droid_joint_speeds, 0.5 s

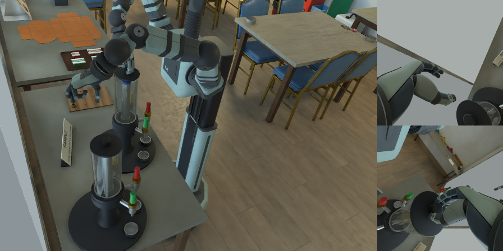R joints 165 23 38 124 -5 -38 -56, 330 -8 1228, 0 -1 -100, -1 100 -1, 21, tips 12 22 104, 20 55 105, 5 56 105, -8 36 46. L joints 153 30 36 69 50 -46 -63, 570 275 1337, -1 0 -100, -93 37 1, 55, tips 13 -5 104, 20 -73 105, 6 -73 106, -8 -34 55. Torso joints 823. Base. Camera 727 1029 1939, -44 -60 -66, -87 47 16

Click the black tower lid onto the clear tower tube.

[-0.12, 0.08, 0.14, 0.01, 0.20, 0.04, -0.08, 0.92, 0.000, 0.000, 0.000, 0.000, 0.000, 0.000, 0.000, 0.000, 0.000, 0.000, 0.000, 0.000, 0.00, 0.00, 0.00, 0.01, 0.00, 0.00, 0.00, 0.31, 0.000, 0.000, 0.000, 0.000, 0.000, 0.000, 0.000, 0.000, 0.000, 0.000, 0.000, 0.000, 0.001, 0.000, 0.000, 0.000]
